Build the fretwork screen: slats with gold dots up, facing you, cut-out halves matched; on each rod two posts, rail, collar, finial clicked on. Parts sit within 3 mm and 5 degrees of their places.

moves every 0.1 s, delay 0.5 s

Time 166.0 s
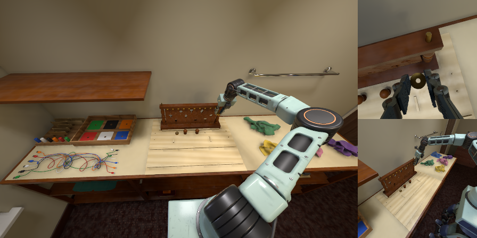C545 R572646418498594535600500504029e598571308

R501498507
hold
R500500500
hold
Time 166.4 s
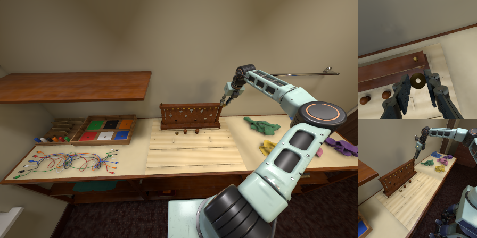C545 R578632423498594535600501504029e595568312

R500499505
R500499513
R499500516
R499500514
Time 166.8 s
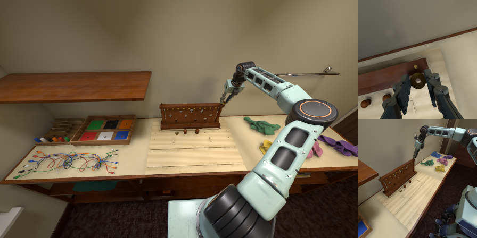C545 R578631425498594535600500503029e593568313

R500500509
R501502504
R500504501
R500506500
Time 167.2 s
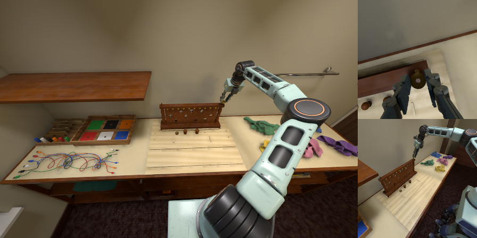C545 R578631429498594534600501504029e590569317

R500507500
R500509500
R500510500
R500511500
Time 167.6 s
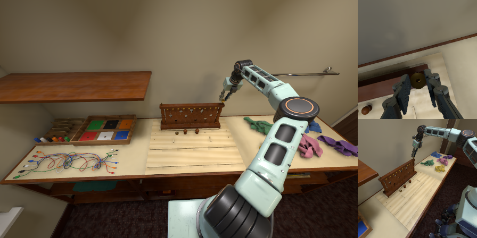C545 R578632431499594535600500503029e588570319

R500509500
hold
hold
hold
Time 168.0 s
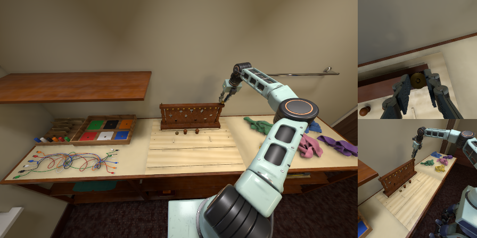C545 R578636432499594535600500503029e589572319

R500500500500500500517
hold
hold
hold
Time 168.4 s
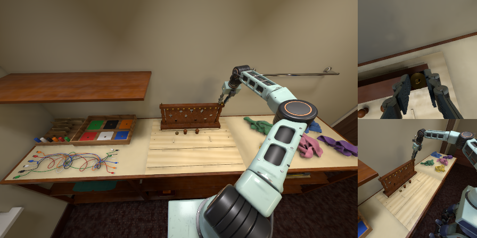C545 R578638432499594535600500503029e589573319

hold
hold
R500493496
R500480488
R492478480
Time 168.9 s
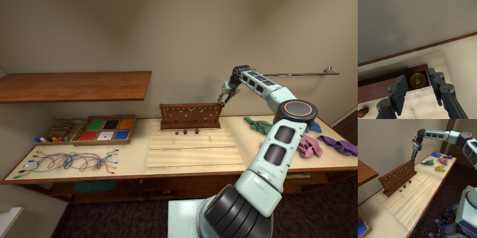C545 R578638432499594535600500503046e589573319

R476490476499500501500
R463507478e506494490
R456518483498500501500
R455523487498500502500
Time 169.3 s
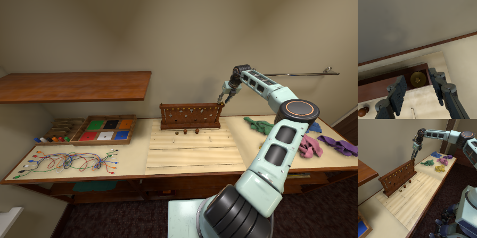C545 R578635429499594535600500503046e591570317

R455525489
R455526490499500501500
R455527491499500501500e490506514
R454529493499500501500e488510517
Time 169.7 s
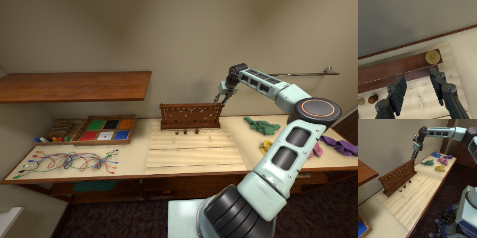C545 R564635420498594534600501503046e593566313

R456531495
R457531496
R456530495
R456530494e480512520
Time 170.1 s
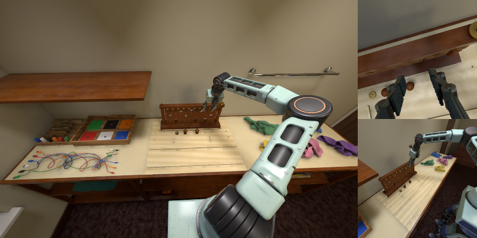C545 R546645416496594533600503503046e591566315

R456530493501500500500e479514520
R457529492501500499500e477513519
R456529491501499499500
R458530491502499499500
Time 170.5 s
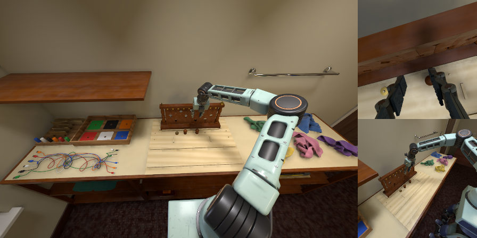C545 R524661414496595532600503503046e582571326

R462533491
R472531493501500499500
R482529496e485519509
R491520498e493516505
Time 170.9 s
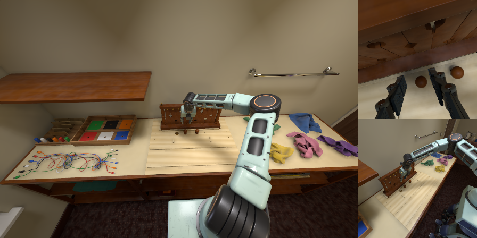C545 R505674410497594533600502503046e571577334

R497509499
hold
hold
hold
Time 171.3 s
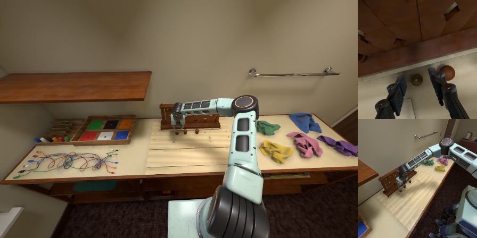C545 R492688407499594534600500504046e561584341

R501510500
R501520500
R501521500
R501516500
R500509500
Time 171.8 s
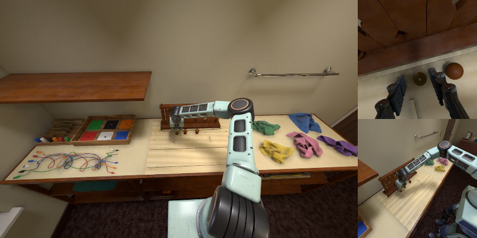C545 R491690407498594534600500504046e560586341

hold
hold
hold
R500499500500500500474
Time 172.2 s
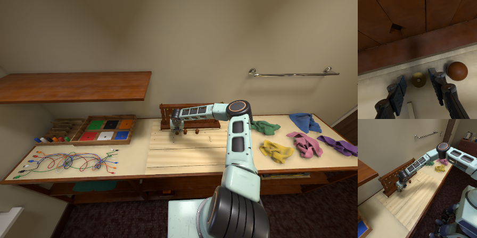C545 R491697407498594534600500504046e559590342

hold
hold
hold
hold
hold
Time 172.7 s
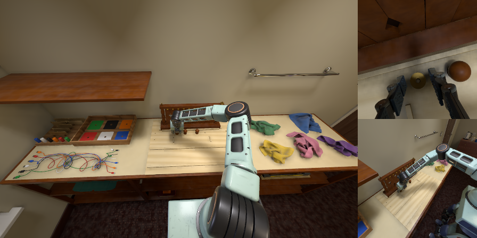C545 R491699407498594534600500504046e559591342

hold
hold
hold
hold
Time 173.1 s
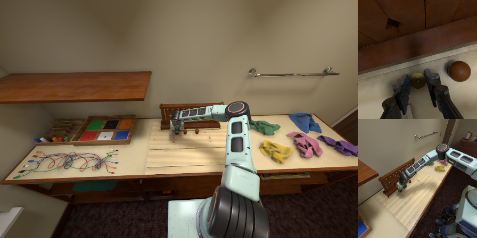C545 R491699407498594534600500504029e559591342

R500493500
R500480500
R497466501500498500500e504482497
R492458503500496500500e504479496
R488454505500493500500e500478497
R484455507500490500500
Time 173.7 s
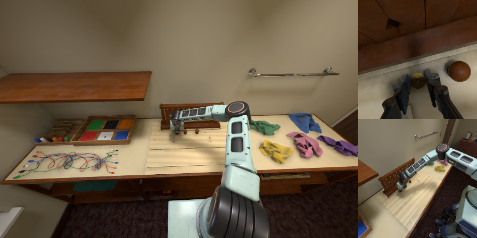C545 R491699407498594534600500504029e559590342

R481455508500490500500
R479456508499492500500
R480457508499494500500
R480455508500495500500e488486500
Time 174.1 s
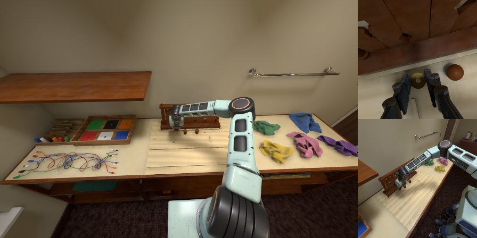C545 R489683408497594535600501508029e560581340

R480455506500496500500e487487500
R480455505500497500500e484485500
R480457507501497500500e482485500
R481461510e480488501
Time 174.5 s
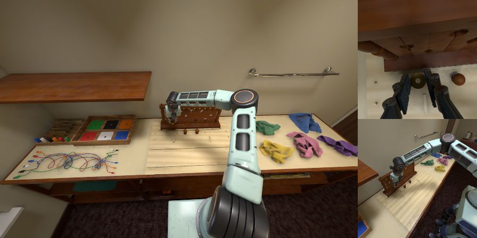C545 R481663411492594533598501521029e556573340

R485469513500499500500
R488481515500499500500
R493492513
hold
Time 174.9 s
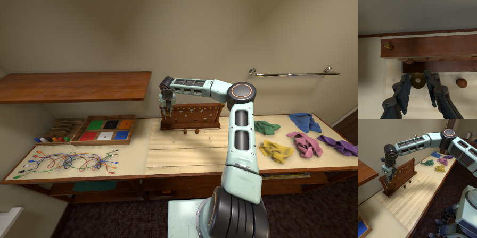C545 R472643414490594533596501527029e549566340

R500500502501500500500
hold
R500500500
R499499504
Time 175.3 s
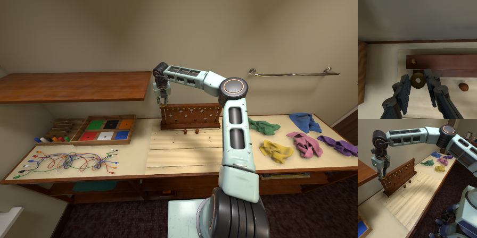C545 R465632419489594532596501529029e541565341

R497499512
R495500516
R495499514
R497499508
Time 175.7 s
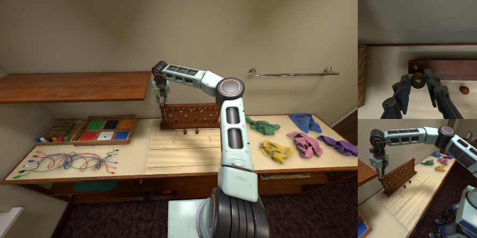C545 R465632420489594533596501529029e541565341

R499502504
R500505501
R500506500
R500507500
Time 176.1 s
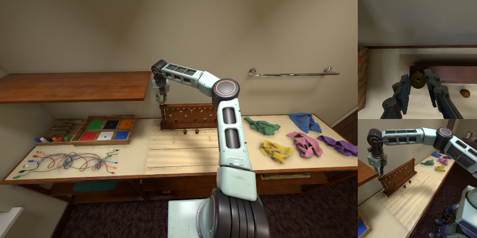C545 R464631425489594532596501529029e535567342

R500509500
R500511500
R500511500
R500509500
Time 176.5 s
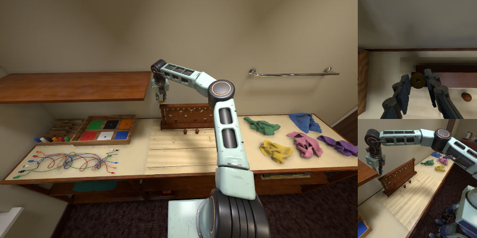C545 R463633427490594533596500529029e535568343

hold
hold
hold
R500500500500500500517
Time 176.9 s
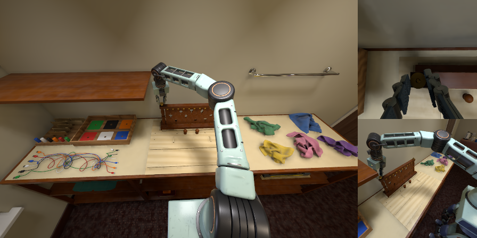C545 R463637427490594533596500529029e535570344

hold
hold
hold
hold
hold
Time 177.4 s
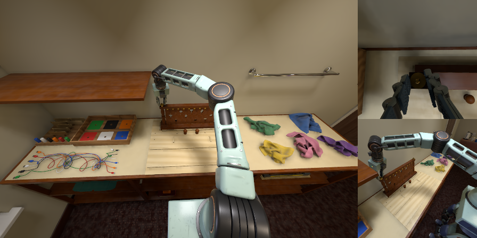C545 R463638427490594533596500529029e535570344

R501493495
R502479488
R509481480500502500500
R520500473500506500500e530488491
R528521474500509500500e534495492
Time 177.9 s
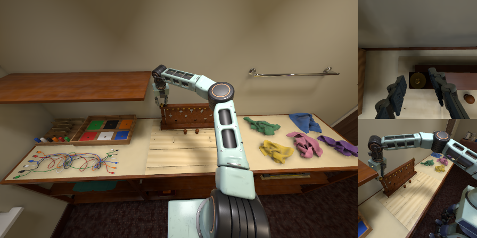C545 R463638427490594533596500529046e535570344

R531534478501511500500e532501493
R532540483501510500500
R533541486502509500500
R534540488502507500500
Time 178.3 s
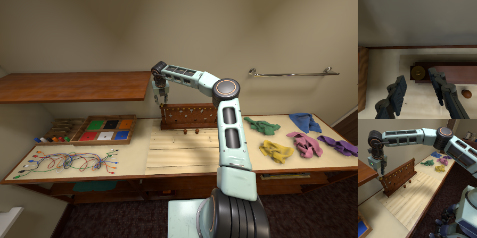C545 R466633421490594534596500527046e544564341

R535541488503506500500
R535540488503504501500e528512492
R536538486502502501500e529514491
R535537486501501500500e525513491
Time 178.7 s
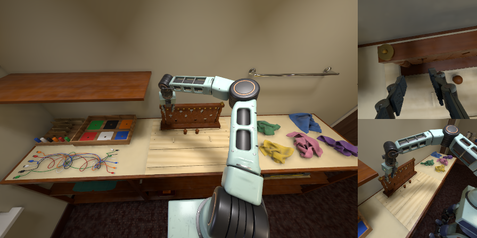C545 R480648412495593537599500512046e557565337

R533538488e522516492
R525536493e517517495
R516532499500500500500e508518500
R507522502e501515503
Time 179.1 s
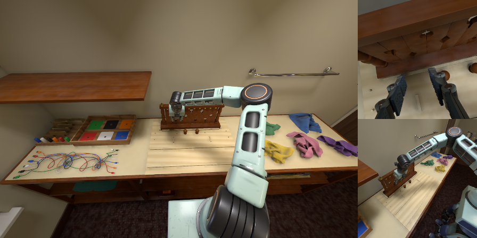C545 R495665406498591542600501504046e569570334

R502509502
hold
hold
hold
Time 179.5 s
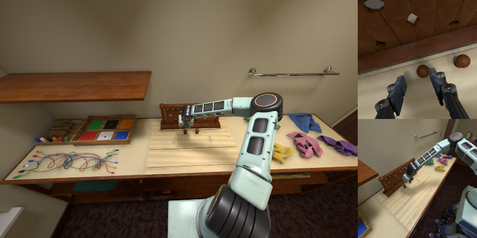C545 R507680402498591542600501504046e575575331

R499508503
R499515506
R500516507
R501514507
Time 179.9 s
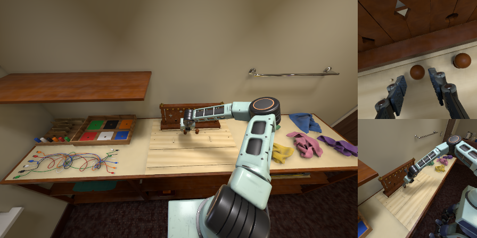C545 R509686403498590543600500504046e576579332

R500512506
R499509505
R500506502
hold
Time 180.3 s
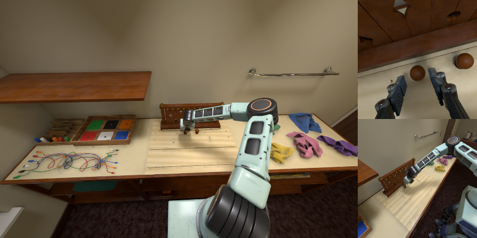C545 R509690404498591542600500504046e574582333

hold
hold
R500499500500500500474
hold
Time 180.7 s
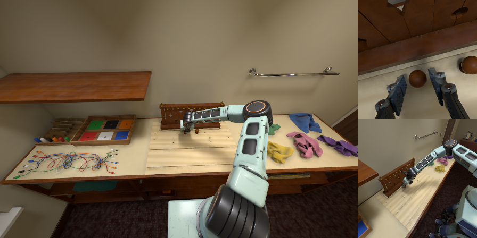C545 R509694406498591542600500504046e573585335

hold
hold
hold
hold
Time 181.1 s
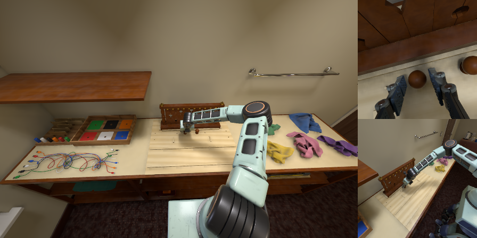C545 R509695407498590543600500504043e573585335

hold
hold
R500498500
R500485500
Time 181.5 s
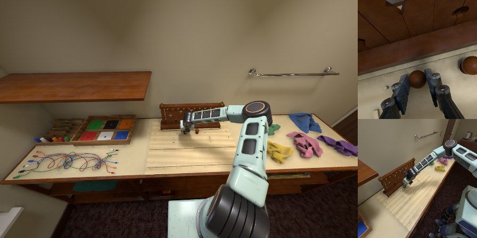C545 R509695407498590543600500504032e573585335

R498469500500499500500e503481495
R490458501500496500500e500475495
R481456502500493500500e497475496
R473456505500491500500
R469458505500490500500
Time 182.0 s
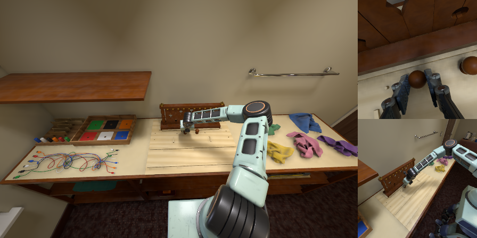C545 R509692406498590543600500504031e573583334

R467457506500490500500
R468457507500492500500e485486503
R468456507500494500500
R469458505499496500500
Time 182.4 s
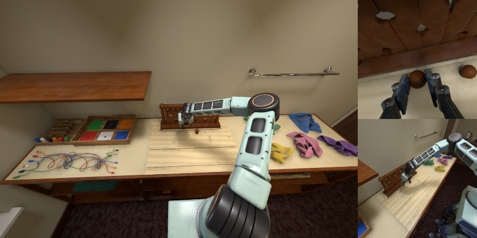C545 R501673408494590543599501513031e572573333

R468457502500497500500
R469458501500498500500
R470459503501498500500e478489503
R472463506
